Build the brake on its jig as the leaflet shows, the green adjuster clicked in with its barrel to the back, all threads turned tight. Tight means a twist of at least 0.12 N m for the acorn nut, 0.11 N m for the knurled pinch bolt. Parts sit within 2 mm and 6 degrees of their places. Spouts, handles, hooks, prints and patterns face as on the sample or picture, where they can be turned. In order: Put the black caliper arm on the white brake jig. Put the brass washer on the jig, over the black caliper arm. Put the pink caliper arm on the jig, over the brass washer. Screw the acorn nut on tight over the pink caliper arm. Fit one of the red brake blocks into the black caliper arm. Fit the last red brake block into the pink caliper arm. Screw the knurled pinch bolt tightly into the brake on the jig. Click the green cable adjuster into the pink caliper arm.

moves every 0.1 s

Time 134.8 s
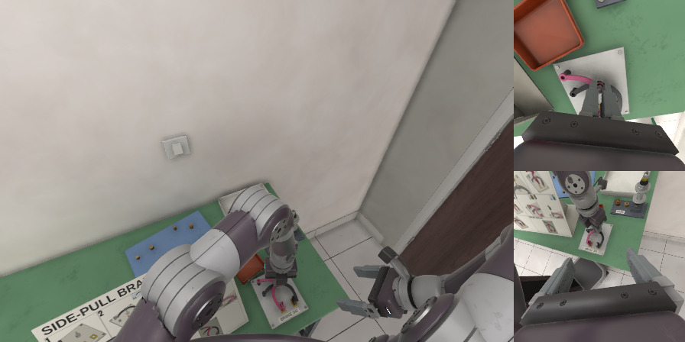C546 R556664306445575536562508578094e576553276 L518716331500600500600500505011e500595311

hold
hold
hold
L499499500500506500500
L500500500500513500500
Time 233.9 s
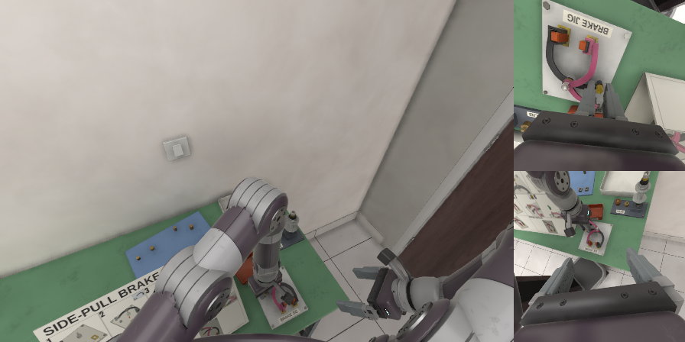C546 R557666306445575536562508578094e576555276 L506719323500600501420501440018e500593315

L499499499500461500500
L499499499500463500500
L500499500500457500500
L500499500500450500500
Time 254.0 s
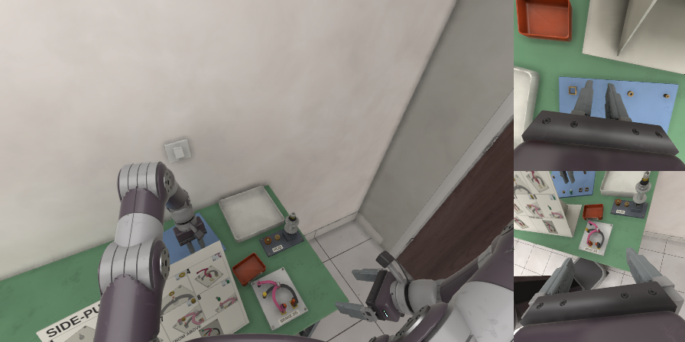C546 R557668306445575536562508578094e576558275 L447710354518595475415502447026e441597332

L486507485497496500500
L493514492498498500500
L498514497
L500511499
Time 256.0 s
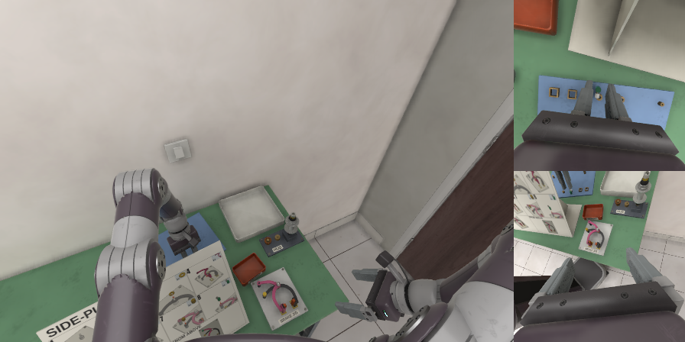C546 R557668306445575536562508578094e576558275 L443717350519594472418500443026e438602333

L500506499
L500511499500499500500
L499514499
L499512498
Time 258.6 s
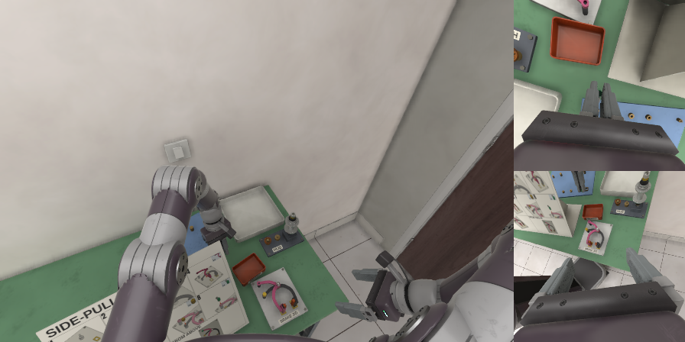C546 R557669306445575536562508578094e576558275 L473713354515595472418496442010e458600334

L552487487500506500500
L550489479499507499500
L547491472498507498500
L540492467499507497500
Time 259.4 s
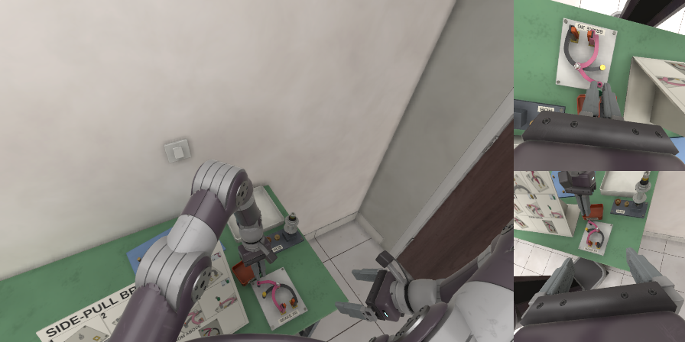C546 R557669306445575536562508578094e576558276 L502707333514594469410499456010e482590325

L500517491
L499517497
L499513499
L499508499
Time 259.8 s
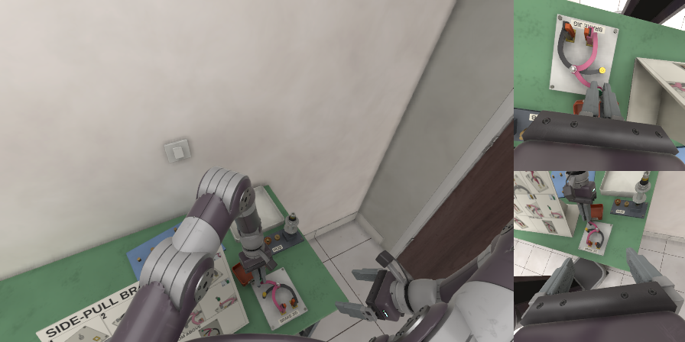C546 R557669306445575536562508578094e576558275 L503714331514594469410499457010e484596326

L499504499
L499502499
hold
hold
hold
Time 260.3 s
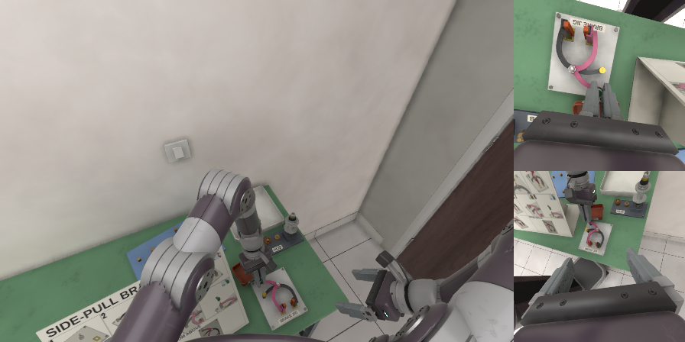C546 R557669306445575536562508578094e576558275 L503716331514594469410500457010e484597326

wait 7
L498499499500502499500
L498499499500504499500
L498500499501506500500
L498500499501507500500
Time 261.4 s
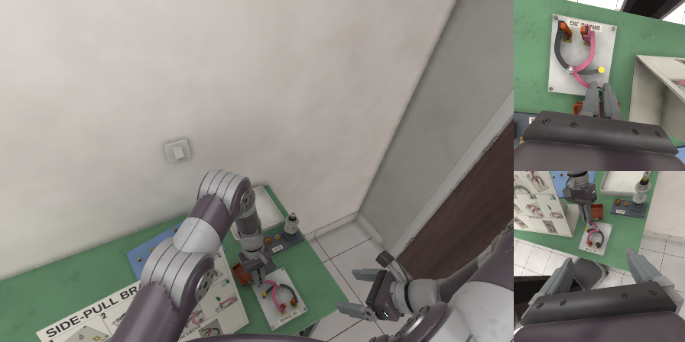C546 R557669306445575536562508578094e576558275 L502716331513594469408500462010e484597326

L498500499500506500500
L498500500500504500500
L499500499500502500500
L499499499
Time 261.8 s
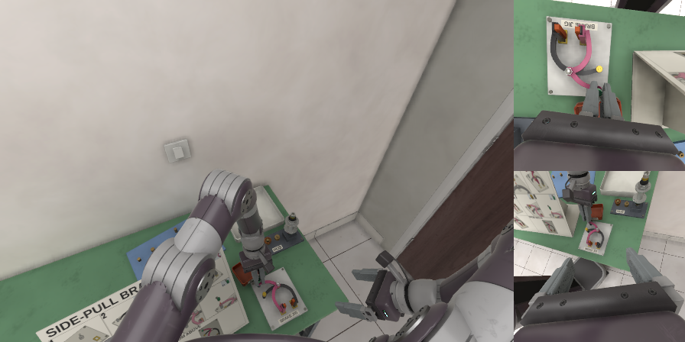C546 R557669306445575536562508578094e576558275 L502716331511594468405500468010e484598326

hold
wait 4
L499500499
L500502499
L500503499501501500500
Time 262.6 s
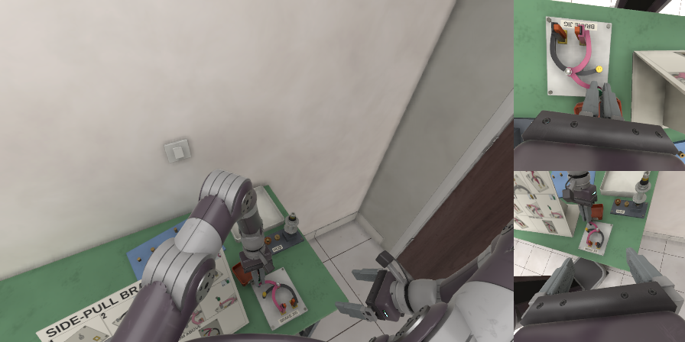C546 R557669306445575536562508578094e576558275 L502716331511594468405500468010e485598326

L499503499
L499504499
L499504500
L499504500
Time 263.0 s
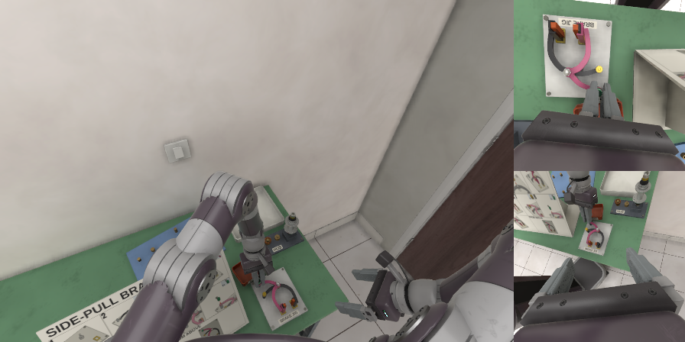C546 R557669306445575536562508578094e576558275 L502718331511594468405500469010e485600327

L500505500
L499505500
L499500500500500500500
hold
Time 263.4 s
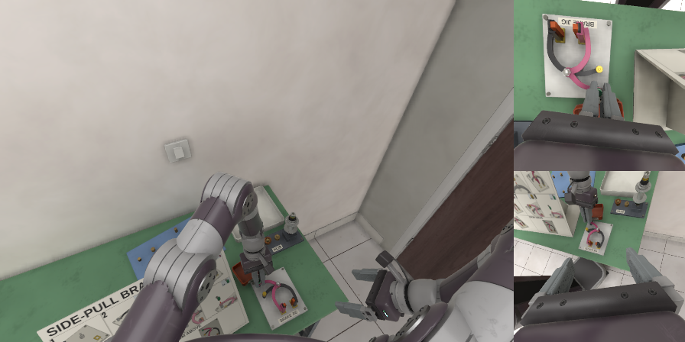C546 R557669306445575536562508578094e576558276 L502719332511594468405500469010e485600327

hold
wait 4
L499501500
L499503500
L499505500
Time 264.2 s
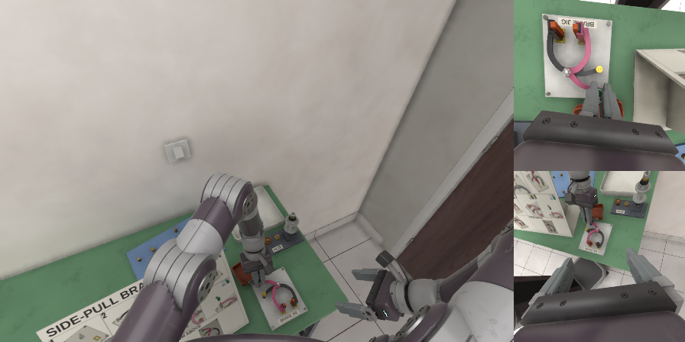C546 R557669306445575536562508578094e576558276 L502719331511594468405500469010e485600327

L499507500500499500500
L499509500
L499510500
hold
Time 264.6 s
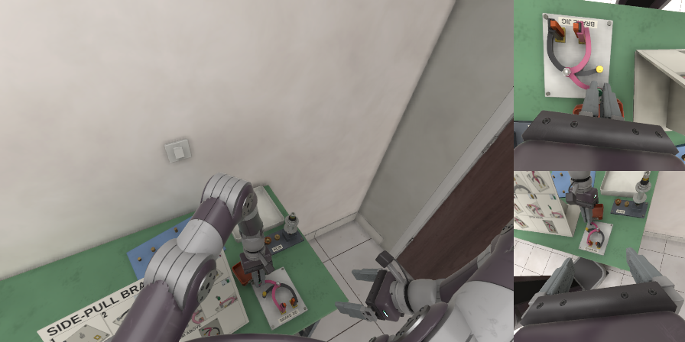C545 R557669307445575536562508578094e576558277 L502719332511594468405500468011e485601328

hold
hold
L499509499501500500500
L499511499
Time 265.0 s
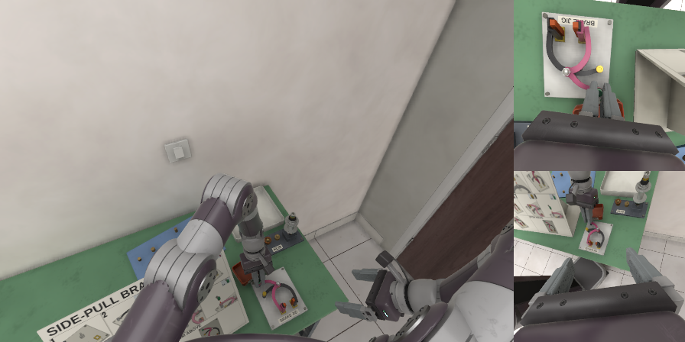C545 R557669307445575536562508578094e576558276 L502720332511594468405500468010e485601328

L499511499
L499511499
hold
hold
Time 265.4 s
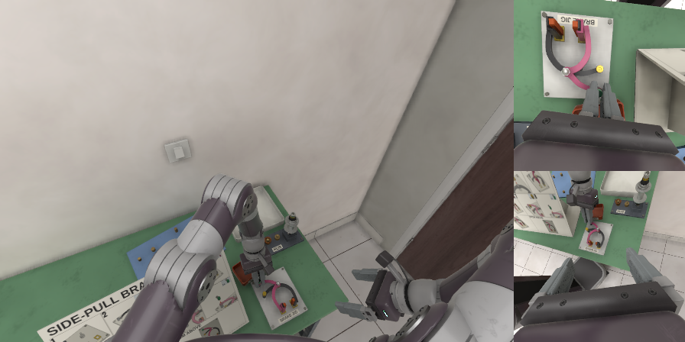C545 R557669307445575536562508578094e576558277 L502720332511594468405500468010e485602328

hold
L499512499
L499514499
L499515499
L499516499
hold
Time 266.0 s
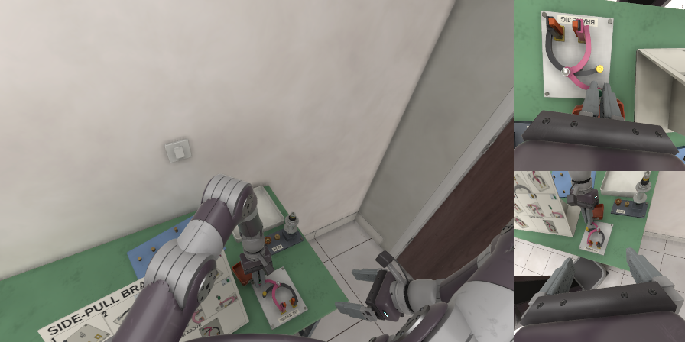C545 R557669307445575536562508578094e576558277 L502720333511594468405501468010e485602329

hold
L499518499500500501500
L499519499
L499520499
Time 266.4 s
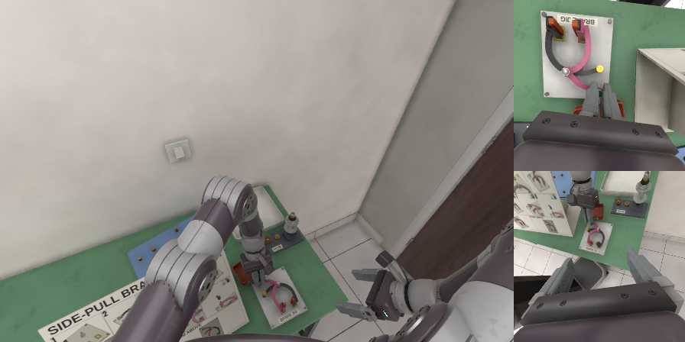C545 R557668307445575536562508578094e576558277 L502720333511594468405500468010e485602329

L499520499499499501500
hold
hold
L499501503500500500500
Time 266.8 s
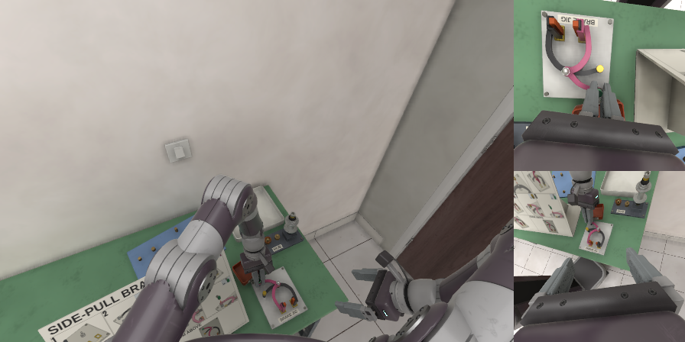C545 R557668307445575536562508578094e576558278 L502720333511594467405500468010e485603329

hold
hold
hold
R499500499 L500501502
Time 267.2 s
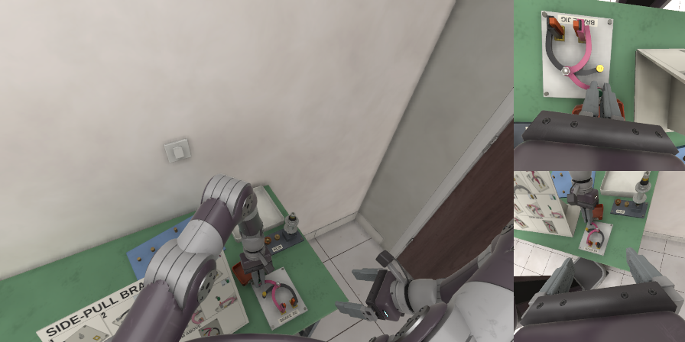C546 R557668306445575536562508578094e576557276 L502720332511594467405499468010e485602328

hold
hold
L500501502500500500510
L500501502501500500509
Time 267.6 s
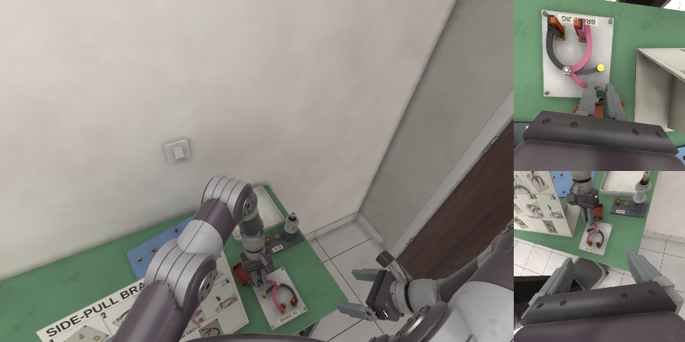C546 R557669306445575536562508578094e576558276 L502720332510594467405499468020e485602327

hold
L499500499
L499499499
L499496499
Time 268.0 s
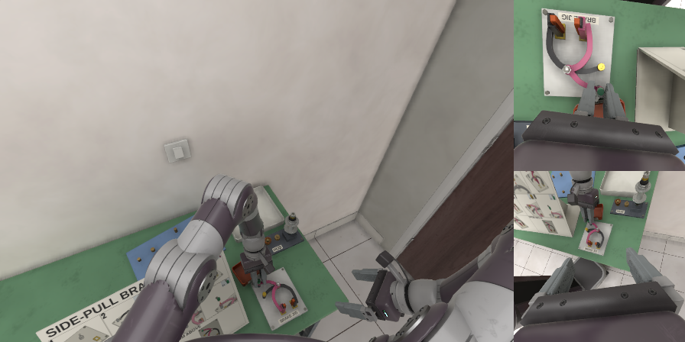C546 R557669306445575536562508578094e576558275 L502720332510594467405499468019e485602327

L499492499
L499488498
L500487497
L501491495
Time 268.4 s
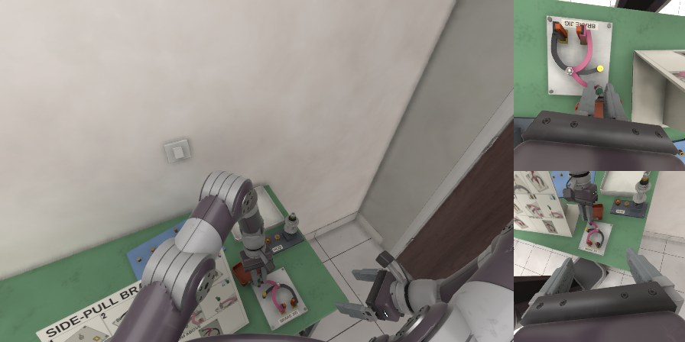C546 R557669306445575536562508578094e576558275 L502715331510594468405499468019e485598326

L501496494
L500499495
hold
hold
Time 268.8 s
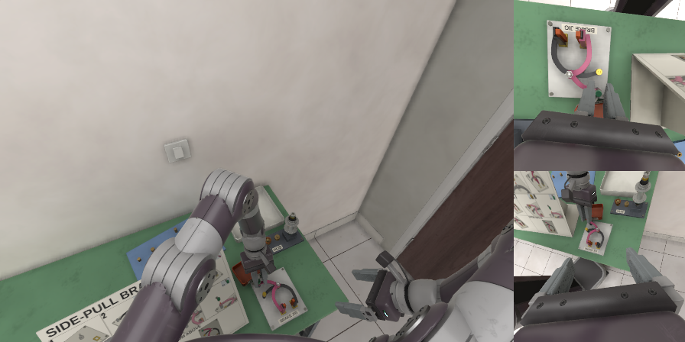C546 R557669306445575536562508578094e576558275 L503715330510594467405499468019e485597326

L499499500500500500481
hold
hold
hold
L499501499
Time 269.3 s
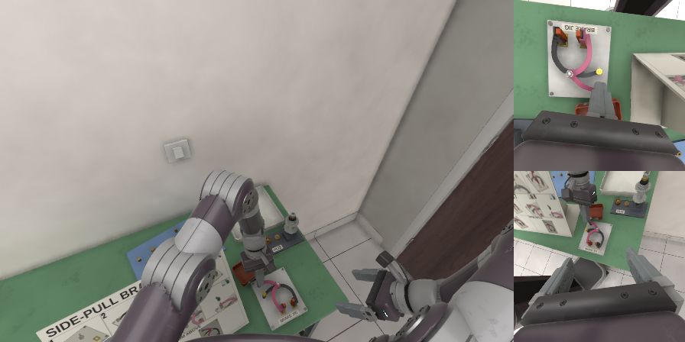C546 R557669306445575536562508578094e576558275 L503715330510594467405499468000e485597326

L499503499
L499506498
L500508498
L499511497
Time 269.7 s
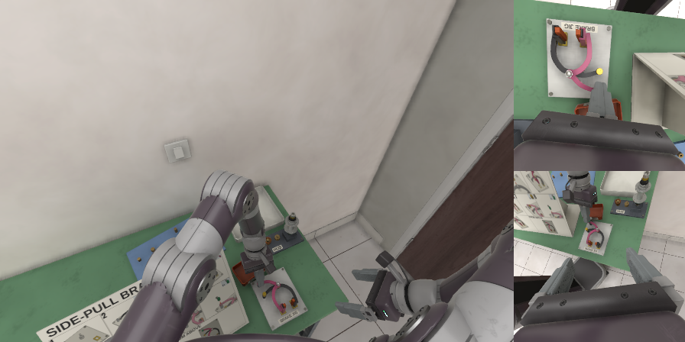C546 R557669306445575536562508578094e576558276 L503716331510594468405499468000e485598326

L499513497
L500514496
hold
hold
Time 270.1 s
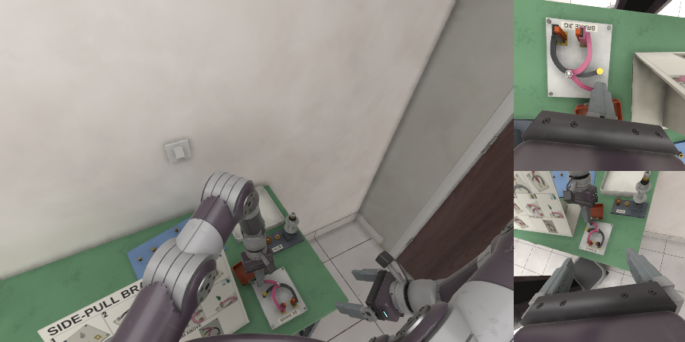C545 R557669307445575536562508578094e576558277 L503717331510594468405499468000e486598327

hold
L499509498
L500504499499500499510
L500498500499499499507
L499494501499498499518
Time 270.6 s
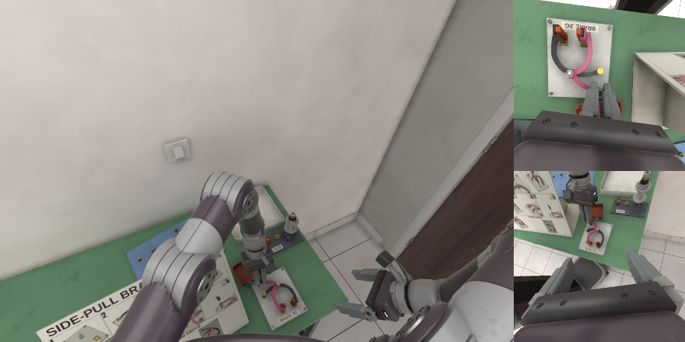C546 R557669306445575536562508578094e576558276 L503716331511594468406499467005e485598326

L498491501499495499500
L498492501500493499509
L498495500500494499500
L498497500500495500500
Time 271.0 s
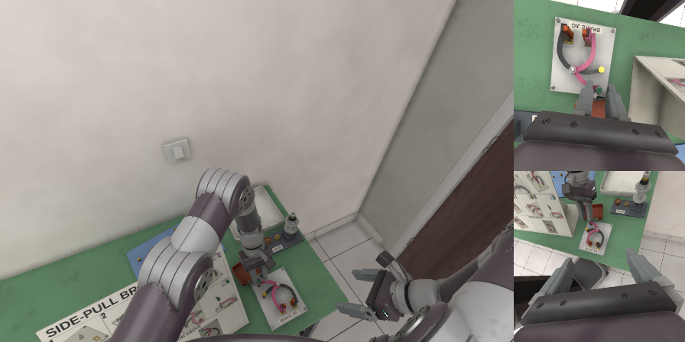C546 R557669306445575536562508578094e576558275 L502713331514594468408500460025e483595326

hold
hold
hold
hold
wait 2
